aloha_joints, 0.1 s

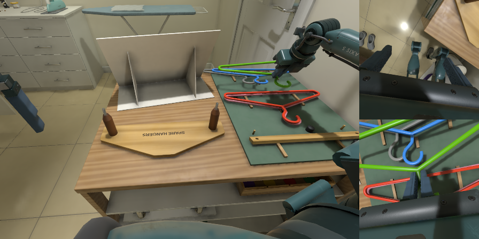R joints 89 83 -85 74 -98 65 12, 498 -637 114, 46 -18 -87, -33 -94 2, 8. L joints 122 44 -95 111 118 -98 68, 380 165 238, 0 0 -100, 0 -100 0, 110. Torso joints 258. Base. Head -24 43. Camera 105 -34 431, 67 -30 -68, -41 -91 0
[2.130, 0.775, -1.661, 1.937, 2.052, -1.708, 1.179, 1.00, 1.562, 1.441, -1.485, 1.288, -1.709, 1.142, 0.203, 0.08, 0.258, 0.000, 0.000, 0.000, -0.420, 0.752]

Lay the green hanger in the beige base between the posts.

[2.130, 0.775, -1.661, 1.938, 2.052, -1.708, 1.180, 1.00, 1.559, 1.615, -1.462, 1.543, -1.722, 1.180, 0.285, 0.00, 0.258, 0.000, 0.000, 0.000, -0.418, 0.752]
